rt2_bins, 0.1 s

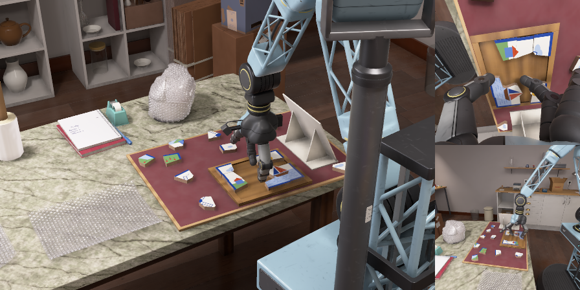R 539 -56 830, 3 -1 -100, 94 -33 3, 52, tips 0 -39 176, 30 125 157, 0 37 178, -30 122 159. Base. Camera -690 913 1878, 70 -48 -53, -57 -82 -2

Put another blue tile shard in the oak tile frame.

0 145 137 128 128 127 98 167 128 128 128 128 128 128 128 128 128 128 128 128 128 128 128
